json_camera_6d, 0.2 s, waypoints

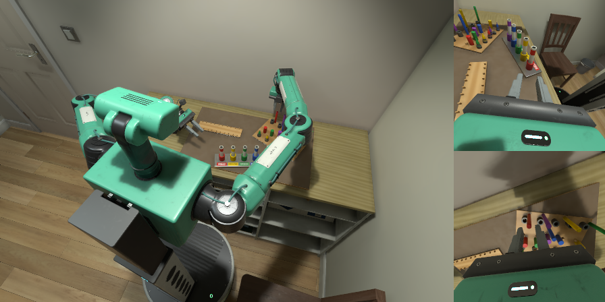R 278 -230 1306, 1 59 80, 92 31 -25, 26. L -140 -93 1205, 75 66 4, -56 66 -49, 30. Base. Camera 1044, -1 -60 -80
{"right": {"position": [0.278, -0.230, 1.306], "rotation": [0.400, -0.741, 0.540, 0.917, 0.314, -0.248], "gripper": 0.026}, "left": {"position": [-0.140, -0.093, 1.205], "rotation": [0.353, -0.345, -0.870, -0.563, 0.664, -0.492], "gripper": 0.030}, "base": [0.000, 0.000, 0.000]}

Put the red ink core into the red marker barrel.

{"right": {"position": [0.278, -0.225, 1.313], "rotation": [0.408, -0.737, 0.539, 0.913, 0.320, -0.253], "gripper": 0.026}, "left": {"position": [-0.140, -0.093, 1.205], "rotation": [0.354, -0.344, -0.870, -0.563, 0.664, -0.492], "gripper": 0.030}, "base": [0.000, 0.000, 0.000]}
